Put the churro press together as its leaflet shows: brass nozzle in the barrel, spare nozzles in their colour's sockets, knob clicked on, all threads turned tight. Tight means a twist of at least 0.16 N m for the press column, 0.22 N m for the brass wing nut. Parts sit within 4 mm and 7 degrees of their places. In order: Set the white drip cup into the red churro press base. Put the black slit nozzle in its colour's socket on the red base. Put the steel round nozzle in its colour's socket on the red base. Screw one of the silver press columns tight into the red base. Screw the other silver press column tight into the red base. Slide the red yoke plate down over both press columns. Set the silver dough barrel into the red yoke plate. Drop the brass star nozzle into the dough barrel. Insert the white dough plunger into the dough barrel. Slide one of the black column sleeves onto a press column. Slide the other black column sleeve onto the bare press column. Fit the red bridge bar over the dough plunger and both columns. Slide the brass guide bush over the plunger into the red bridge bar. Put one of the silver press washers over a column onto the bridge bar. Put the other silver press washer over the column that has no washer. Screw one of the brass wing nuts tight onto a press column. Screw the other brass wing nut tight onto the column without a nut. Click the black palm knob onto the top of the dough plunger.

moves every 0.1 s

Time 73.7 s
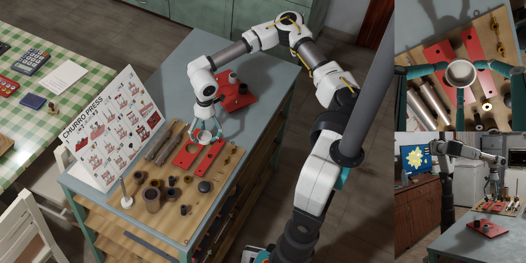C552 R510843513501600500511500401053t500468699i529517699m471517699e586746553

R523503569500503500500
R523503569501503500500e543501510
R523503569501503500500e540501508
R523502569501503500500e536502506
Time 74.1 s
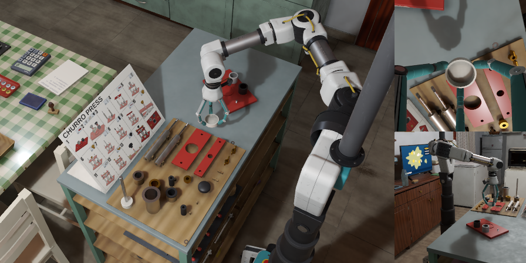C552 R518845536500600499507499400053t500468699i529517699m471517699e600746556

R523502569501503500500e533504505
R523502569501503500500e529504503
R523503569501503500500t500515497i480486494m521488494e524504502
R523503569501503500500e519505501
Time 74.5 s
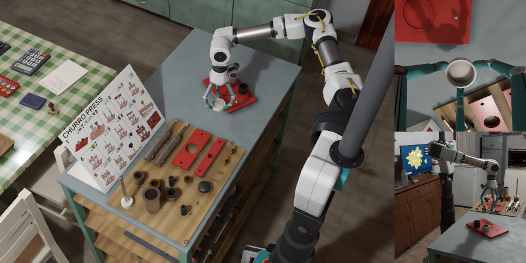C552 R525846559500600500504500400053t500468699i529517699m471517699e610747557

R523503569e514505501
R523503567501503500500
R522505563
R517511549501502500500
